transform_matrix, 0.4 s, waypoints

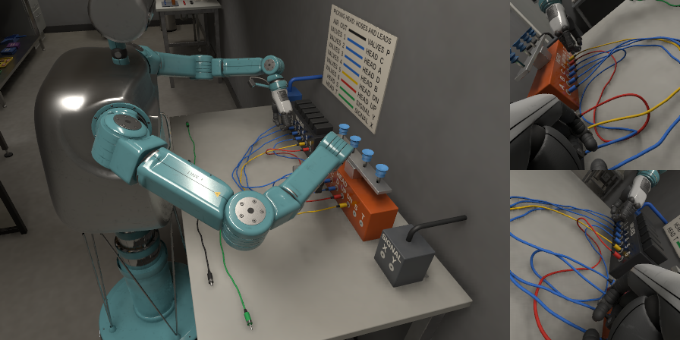R 548 -179 72, 5 -1 -100, 23 97 0, 4, tips 17 33 106, 18 61 108, 6 43 74. L 547 162 73, -3 -1 -100, -24 97 0, 4, tips 17 -33 106, 18 -61 108, 7 -43 73. Base. Camera 192 -895 716, 19 78 -60, 97 -24 0
right matrix: -0.973 0.226 0.048 0.548 0.226 0.974 -0.009 -0.179 -0.049 0.002 -0.999 0.072; gripper: 0.004; thumb: 0.017 0.033 0.106; index: 0.018 0.061 0.108; middle: 0.006 0.043 0.074
left matrix: -0.971 -0.238 -0.035 0.547 -0.238 0.971 -0.012 0.162 0.037 -0.003 -0.999 0.073; gripper: 0.004; thumb: 0.017 -0.033 0.106; index: 0.018 -0.061 0.108; middle: 0.007 -0.043 0.073
base: 0.000 0.000 0.000

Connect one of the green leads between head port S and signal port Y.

right matrix: -0.752 0.658 0.028 0.519 0.658 0.753 -0.003 -0.226 -0.023 0.016 -1.000 0.076; gripper: 0.005; thumb: 0.018 0.032 0.106; index: 0.018 0.062 0.108; middle: 0.006 0.044 0.074
left matrix: -0.770 -0.637 -0.024 0.522 -0.637 0.771 -0.022 0.161 0.032 -0.001 -0.999 0.077; gripper: 0.005; thumb: 0.018 -0.032 0.106; index: 0.018 -0.062 0.108
